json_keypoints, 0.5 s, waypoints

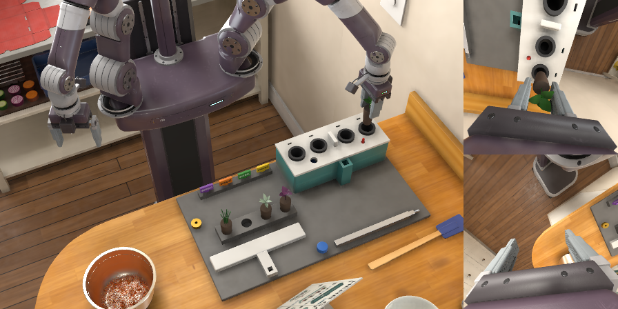R 182 -332 261, 0 0 -100, 42 91 0, 94. L 356 462 196, -1 0 -100, -100 -1 1, 39. Base. Camera 1378 -324 1519, -60 21 -77, 38 92 -5
{"right": {"points": [181.9, -332.0, 381.3, 158.2, -384.2, 261.4, 206.0, -280.7, 261.1]}, "left": {"points": [357.3, 462.6, 316.4, 327.1, 461.8, 196.7, 385.7, 462.4, 196.2]}, "base": [0.0, 0.0, 0.000]}

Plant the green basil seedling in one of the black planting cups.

{"right": {"points": [182.1, -332.7, 381.0, 158.5, -384.8, 261.2, 206.2, -281.3, 260.9]}, "left": {"points": [357.5, 464.2, 305.7, 328.6, 464.8, 185.9, 384.6, 465.4, 185.5]}, "base": [-0.1, 0.0, 0.000]}
